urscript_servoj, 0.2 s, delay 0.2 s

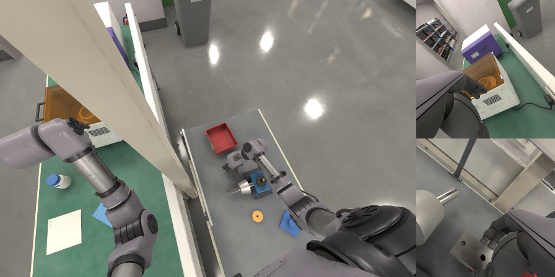R joints -5 15 86 54 -77 -88, 340 -261 35, 0 3 -100, 18 98 3, 41, tips 15 18 125, 23 74 126, 5 74 125, -12 43 56, -28 40 51. L joints 37 -10 99 -10 -99 -2, 607 214 428, 0 0 -100, -100 0 0, 96, tips 15 12 123, 26 -105 124, 5 -106 125, -16 -106 122, -40 -102 103. Torso joints 675. Base. Head -30 66. Camera 211 -30 945, 35 -20 -91, -50 -87 0
servoj([-0.0841, 0.2558, 1.4954, 0.9407, -1.3494, -1.5403]) # right
rq_move(146) # right
set_thumb([0.015, 0.018, 0.125]) # right
set_index([0.023, 0.074, 0.126]) # right
set_middle([0.005, 0.074, 0.125]) # right
set_ring([-0.012, 0.043, 0.056]) # right
set_little([-0.028, 0.040, 0.051]) # right
servoj([0.6415, -0.1739, 1.7290, -0.1759, -1.7218, -0.0277]) # left
rq_move(0) # left
set_thumb([0.015, 0.012, 0.123]) # left
set_index([0.026, -0.105, 0.124]) # left
set_middle([0.005, -0.106, 0.125]) # left
set_ring([-0.016, -0.106, 0.122]) # left
set_little([-0.040, -0.102, 0.103]) # left
set_torso([0.675])
set_base([0.000, 0.000, 0.0000])
set_head([-0.5236, 1.1521])

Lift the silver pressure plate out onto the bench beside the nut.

servoj([-0.0738, 0.2467, 1.4578, 0.9346, -1.3307, -1.5653]) # right
rq_move(186) # right
set_thumb([0.016, 0.027, 0.123]) # right
set_index([0.023, 0.069, 0.125]) # right
set_middle([0.005, 0.070, 0.124]) # right
set_little([-0.027, 0.040, 0.051]) # right
servoj([0.6418, -0.1731, 1.7290, -0.1747, -1.7225, -0.0273]) # left
set_base([0.000, 0.000, 0.0003])
set_head([-0.5229, 1.1506])
